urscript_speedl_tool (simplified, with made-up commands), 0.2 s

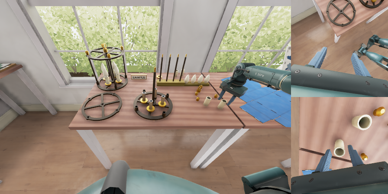R 487 450 485, 1 100 0, -51 0 86, 46. L -511 161 241, 30 90 31, 72 0 -69, 68. Base. Camera 515, 0 66 75, 100 0 0

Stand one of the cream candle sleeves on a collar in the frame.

right: speedl(in_tool([0.000, -0.002, 0.074, 0.00, 0.00, 0.00]), a=5)
right: rq_move(149)
left: speedl(in_tool([0.000, 0.000, 0.000, 0.00, 0.00, 0.00]), a=5)
left: rq_move(98)
set_base([0.000, 0.000, 0.00])
